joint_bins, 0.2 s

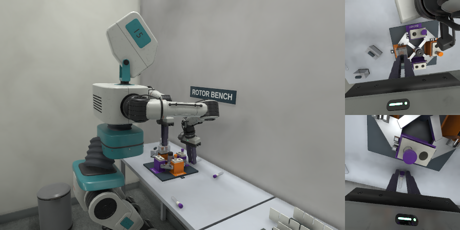R joints 90 19 -112 96 -104 64 73, 479 -53 711, 19 3 -98, -15 99 0, 25. L joints 92 17 -92 118 -89 88 -80, 316 16 828, 0 0 -100, 0 -100 0, 11. Torso joints 263. Base. Camera -306 -1068 1232, 52 84 -18, 85 -52 3

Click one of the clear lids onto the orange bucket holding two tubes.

128 128 128 127 128 128 127 51 125 128 125 127 124 126 128 14 128 128 128 128
